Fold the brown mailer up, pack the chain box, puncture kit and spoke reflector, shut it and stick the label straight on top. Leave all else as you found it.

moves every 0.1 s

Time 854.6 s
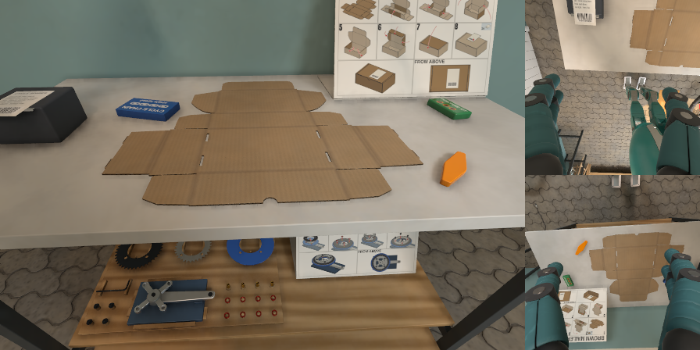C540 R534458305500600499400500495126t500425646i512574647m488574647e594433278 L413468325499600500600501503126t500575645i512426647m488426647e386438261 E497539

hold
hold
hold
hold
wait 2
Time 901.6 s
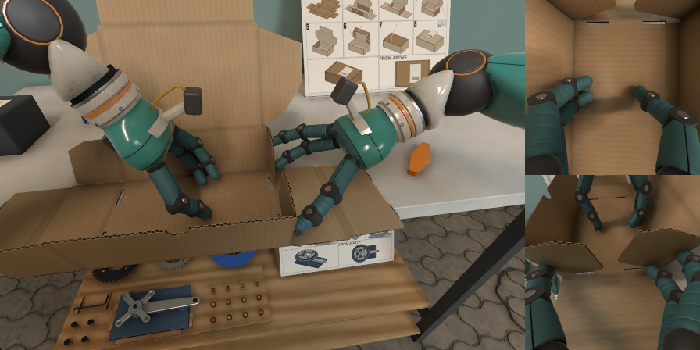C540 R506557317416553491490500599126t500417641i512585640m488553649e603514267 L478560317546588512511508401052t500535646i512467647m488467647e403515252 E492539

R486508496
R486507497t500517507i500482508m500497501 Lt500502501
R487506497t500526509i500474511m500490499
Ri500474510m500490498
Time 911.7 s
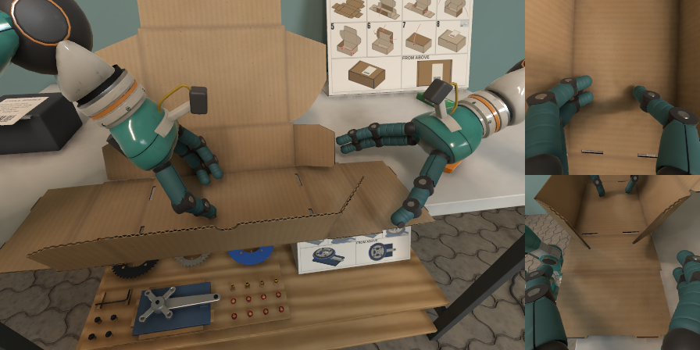C540 R537559322416553487485500599126t500417641i512583641m488584641e612510263 L480560317546588513513508401052t500535646i512466647m488467647e405516252 E492539

Rt500512506i500488507m500488507
R501499502t500504502i500495503m500490505 Lt500498501
Rt500501500i500495502m500495502
R501500502500501500500t500499500i500497501m500497501 Lm500498501
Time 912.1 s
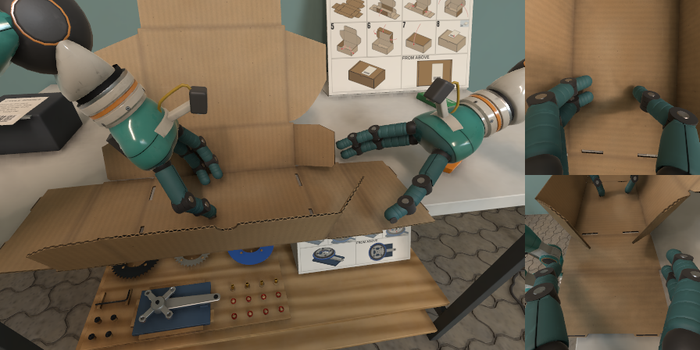C540 R537559322416553487485500599126t500424645i512575646m488574646e612509263 L480560317546588513513508401052t500535646i512466647m488467647e405516252 E492539

R501500502t500501501i500497501
Rt500501500i500497501m500498501
Rt500506502i500494502m500495502
Rt500502500i500499500m500500499
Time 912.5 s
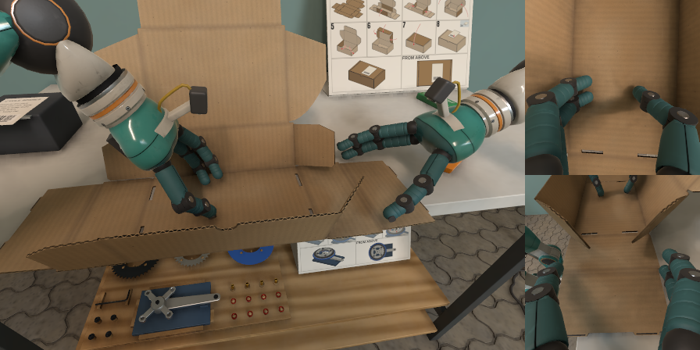C540 R537559322416553488486500599126t500427646i512570648m488570648e612509262 L480560317546588513513508401052t500535646i512466647m488467647e405516252 E492539

R497501502t500499500i500503499m500503499
R488500500i500504499m500504499
R480500499t500504500i500497500m500496500 Lm500497501
R480500499t500512500i500488500m500487500
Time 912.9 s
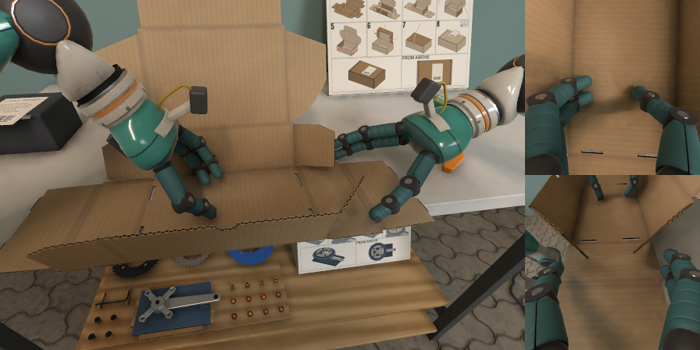C540 R531559322416553488486500599124t500429646i512570647m488570647e611510263 L480560317546588513513508401052t500535646i512466647m488467647e405516252 E492539

R485500500t500512500 Lt500497501
R491500500t500510499i500490499m500489499
R495501500t500507500i500496500m500495500
R496501501t500505500i500495500m500495500
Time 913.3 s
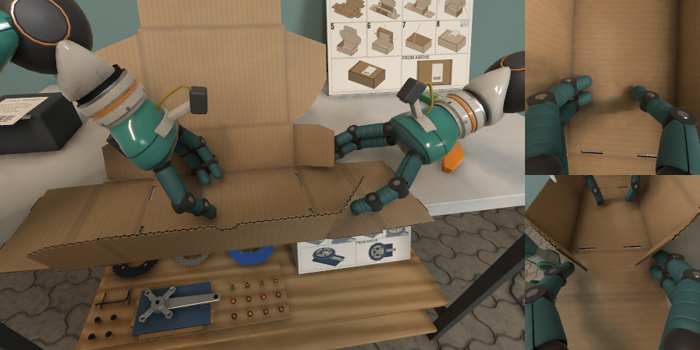C540 R527559321416553488486500599099t500442646i512558647m488557646e610511263 L480560317546588513513508401051t500535646i512466647m488466647e405516252 E492539

R496500501t500498500i500498500
R496500501t500501501i500493501m500492501
R496500501t500505501i500490501m500491501
R495500501t500505500i500493500
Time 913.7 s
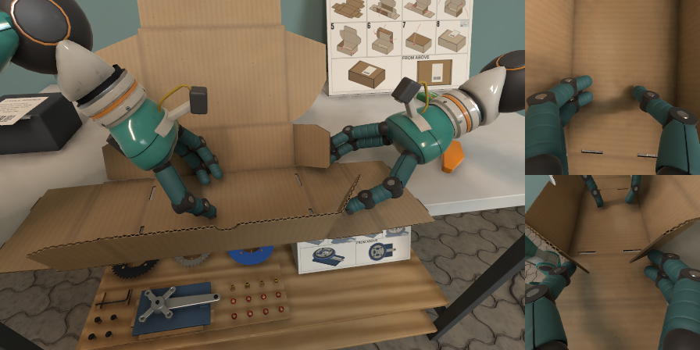C540 R526558321416553488486500599089t500444647i512551647m488549647e609511264 L480560317546588513513508401051t500535646i512466647m488466647e405516252 E492539

R495500501t500504500i500494500m500495500
R495500500t500505500i500494500m500495500 Lm500497501
R493500500t500505500i500494500m500495499
R492500500m500496499
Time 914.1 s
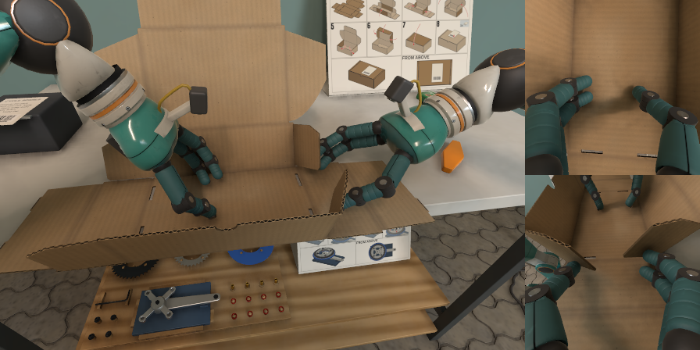C540 R523558320416553488486500599079t500449646i512546647m488544647e609512264 L480560317546588513513508401051t500535646i512466647m488466647e405516252 E492539

R491500500t500505499i500494499m500495499
R488500499t500506499i500492499m500494499
R485500499t500507499m500496500
R482501499t500508499i500495500
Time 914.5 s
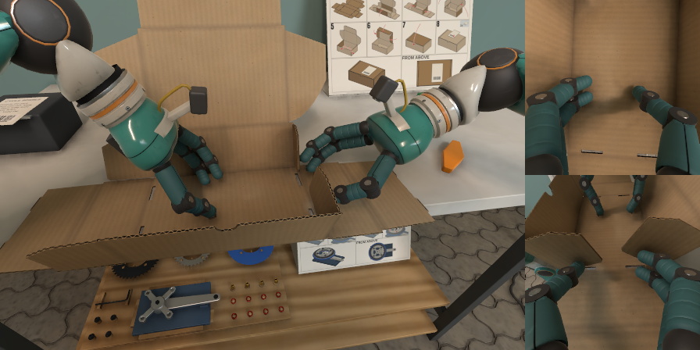C540 R518558319416553488486500599067t500455645i512540646m488538646e607512265 L480560317546588513513508401051t500535646i512466647m488466647e405516252 E492539

R478501498t500509499
R476502498t500505500i500501500m500501500e491502506
R478502499t500500501i500503500m500503500 Lt500498500
R487502500t500496501i500504501m500504501
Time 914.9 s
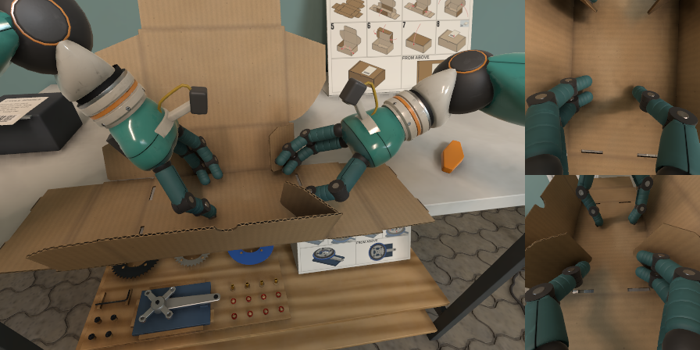C540 R509558318416553488486500599059t500462645i512538646m488538646e603513267 L480560317546588513513508401051t500535646i512466647m488466646e405516252 E492539

Ri500504500
Rt500496500m500503500
Ri500503500
Rt500497500m500502500
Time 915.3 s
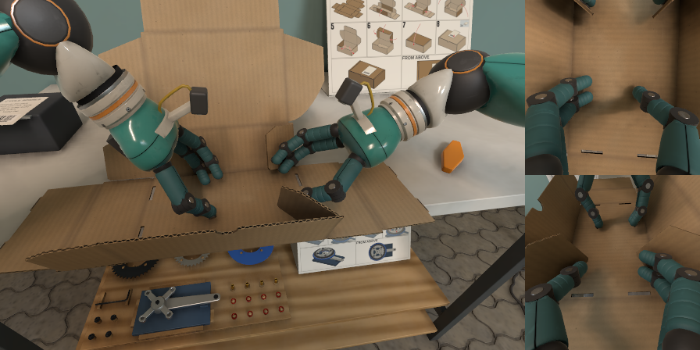C540 R508558318416553488486500599066t500458645i512541646m488542647e603514268 L480560317546588513513508401052t500535645i512466647m488466646e405516252 E492539

Rt500497500
R501503501i500502500 Lt500497501
R501504501 Lm500496502
Rm500501500
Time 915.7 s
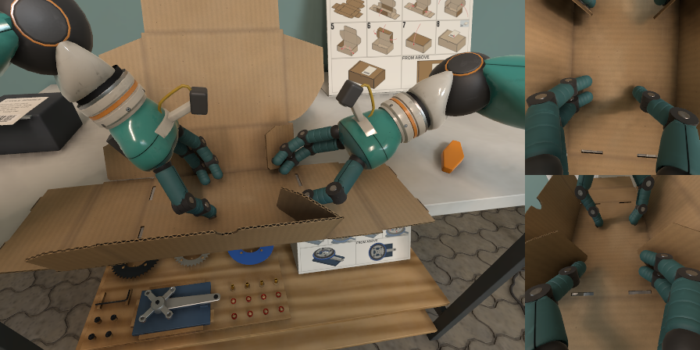C540 R508558318416553488486500599069t500457645i512543646m488543647e603514267 L480560317546588513513508401052t500535645i512466647m488466646e405516252 E492539

hold
Lt500497501
hold
Rt500497500i500502500m500502500
R498502501t500492501i500508501m500507500 Lm500496501
R496503500t500484501i500515501m500515500 Lt500497501
